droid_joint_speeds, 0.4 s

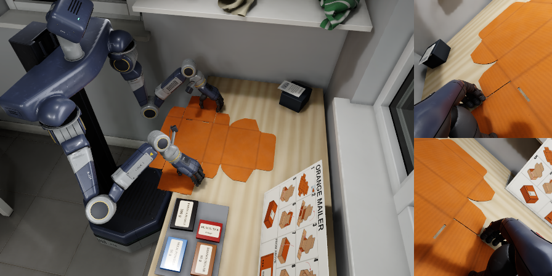R joints 39 55 -81 109 31 -89 54, 468 -95 818, -8 0 -100, 99 8 -8, 61, tips 15 9 124, 21 84 125, 5 85 125, -12 86 122, -28 90 109. L joints 17 17 6 116 8 -101 -14, 433 307 817, -7 -1 -100, -99 -9 7, 62, tips 15 -9 124, 21 -86 126, 4 -85 125, -12 -86 122, -28 -88 109. Torso joints 487. Base. Camera 758 -731 1872, -20 61 -76, 95 30 -1

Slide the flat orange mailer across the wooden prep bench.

[-0.01, 0.01, 0.02, -0.01, 0.02, 0.00, -0.02, 0.37, 0.000, 0.000, 0.000, -0.003, 0.001, 0.000, -0.002, 0.002, -0.001, 0.000, 0.000, 0.000, 0.000, 0.000, 0.000, 0.01, 0.02, 0.01, 0.00, -0.01, -0.01, 0.01, 0.36, 0.000, 0.000, 0.000, 0.001, 0.001, -0.004, 0.001, -0.003, -0.001, 0.000, 0.000, 0.000, 0.000, 0.000, 0.000, 0.000, 0.000, 0.000, 0.000]
